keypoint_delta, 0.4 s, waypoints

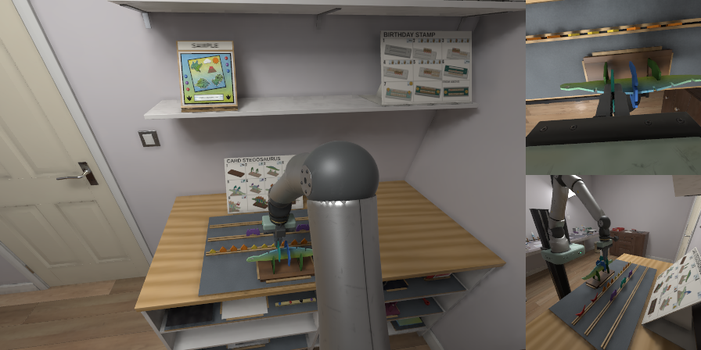R 55 623 495, 0 100 0, 99 0 12, 3. Base. Camera 1603, 0 55 84, 100 0 0

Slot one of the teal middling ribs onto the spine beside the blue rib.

R500509500504500501495500500 B500500500
